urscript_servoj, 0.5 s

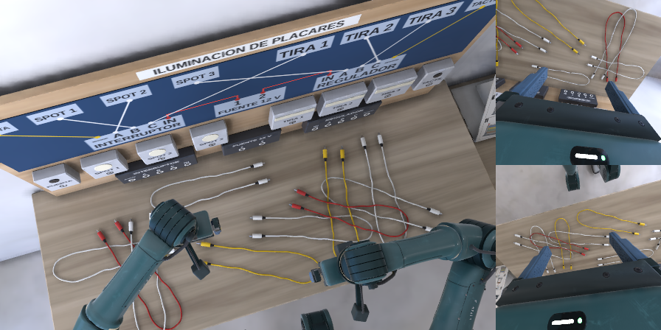R joints 104 39 -63 117 -62 115 -92, 323 -141 299, 0 0 -100, 0 100 0, 110. L joints 120 31 -92 82 -66 107 -126, 471 150 325, 0 0 -100, 0 100 0, 110. Torso joints 348. Base. Camera 334 64 1269, 26 -8 -96, -27 -96 0
servoj([1.8067, 0.6724, -1.0977, 2.0468, -1.0821, 2.0098, -1.6107]) # right
rq_move(0) # right
servoj([2.0904, 0.5396, -1.6011, 1.4338, -1.1511, 1.8590, -2.1914]) # left
rq_move(0) # left
set_torso([0.348])
set_base([0.000, 0.000, 0.0000])

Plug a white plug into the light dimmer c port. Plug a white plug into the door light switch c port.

servoj([1.8380, 0.7133, -1.1770, 2.0244, -1.0831, 1.9741, -1.5798]) # right
rq_move(119) # right
servoj([2.0989, 0.5171, -1.6435, 1.4056, -1.1242, 1.8358, -2.1595]) # left
rq_move(93) # left
set_base([0.000, 0.000, -0.0001])
